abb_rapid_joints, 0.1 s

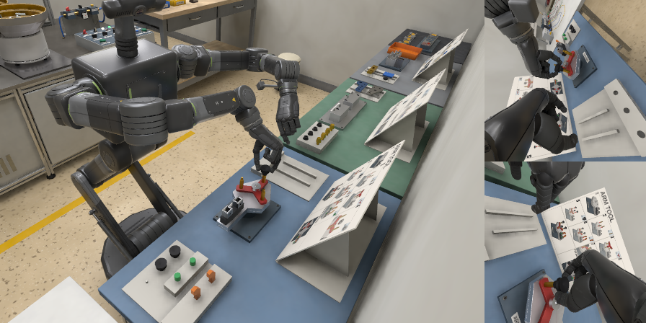R joints 109 3 -101 90 63 -77 58, 512 76 993, 16 -31 -94, 88 47 0, 16, tips 14 24 125, 15 66 126, 7 45 62, -10 43 56, -22 42 51. L joints 74 68 -59 111 92 -62 -43, 489 263 1005, 41 11 -91, -26 97 0, 29, tips 15 -16 125, 15 -77 125, 7 -43 74, -10 -40 66, -22 -39 59. Torso joints 269. Base. Camera 847 -593 1613, -42 66 -63, 81 58 7
T_ROB_R: MoveAbsJ [108.7,3.2,-101.1,90.3,63.2,-76.9,58.4], vmax, fine, tool0;
T_ROB_R: g_MoveTo 16.3;
T_ROB_R: Set_thumb [14.1,24.0,124.7];
T_ROB_R: Set_index [15.5,65.6,125.8];
T_ROB_R: Set_middle [6.8,45.0,62.4];
T_ROB_R: Set_ring [-9.8,42.7,56.0];
T_ROB_R: Set_little [-21.9,42.1,50.8];
T_ROB_L: MoveAbsJ [74.3,68.1,-58.8,111.3,92.0,-61.5,-43.2], vmax, fine, tool0;
T_ROB_L: g_MoveTo 29.3;
T_ROB_L: Set_thumb [15.1,-16.1,124.6];
T_ROB_L: Set_index [15.1,-77.5,125.3];
T_ROB_L: Set_middle [6.5,-43.5,74.3];
T_ROB_L: Set_ring [-10.1,-40.2,66.2];
T_ROB_L: Set_little [-21.7,-39.1,59.1];
Set_torso [269.0];
Set_base [0.0,0.0,0.0];

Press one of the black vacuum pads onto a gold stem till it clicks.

T_ROB_R: MoveAbsJ [109.4,3.7,-101.1,90.7,64.1,-76.8,58.2], vmax, fine, tool0;
T_ROB_R: g_MoveTo 18.6;
T_ROB_R: Set_thumb [14.1,22.0,123.7];
T_ROB_R: Set_index [15.5,67.6,124.8];
T_ROB_R: Set_middle [6.7,44.3,63.1];
T_ROB_R: Set_ring [-9.9,42.8,55.9];
T_ROB_R: Set_little [-21.5,42.1,50.7];
T_ROB_L: MoveAbsJ [73.7,68.1,-59.1,111.2,91.7,-61.0,-43.4], vmax, fine, tool0;
T_ROB_L: g_MoveTo 29.6;
T_ROB_L: Set_thumb [15.3,-16.0,124.6];
T_ROB_L: Set_index [15.2,-77.6,124.6];
T_ROB_L: Set_middle [6.5,-44.1,74.5];
T_ROB_L: Set_ring [-10.3,-39.6,65.8];
T_ROB_L: Set_little [-21.4,-39.3,58.6];
Set_torso [272.5];
Set_base [0.0,0.1,0.0];
